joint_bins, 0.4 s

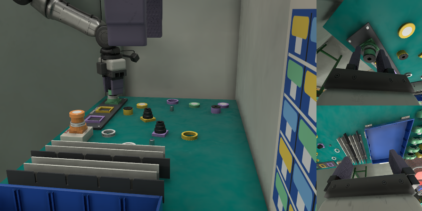R joints 28 46 -50 120 50 -98 57, 386 -227 280, 0 0 -100, 0 -100 0, 94. L joints -36 30 -1 105 25 -66 54, 158 393 53, 0 1 -100, 70 -71 0, 41. Torso joints 605. Base. Camera 467 -595 302, -15 95 -29, 99 16 -1

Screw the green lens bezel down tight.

128 127 128 128 128 128 128 255 135 71 179 129 108 104 230 112 128 128 128 128
